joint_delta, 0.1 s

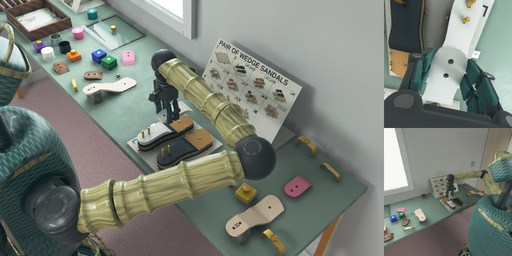R joints 106 37 88 119 -75 -90 88, 600 -35 128, 2 1 -100, 12 99 1, 57. Torso joints 474. Base. Camera -117 -883 1138, 50 51 -70, 71 -70 0

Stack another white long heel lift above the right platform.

R503560506567512495493489 T502 B500500500
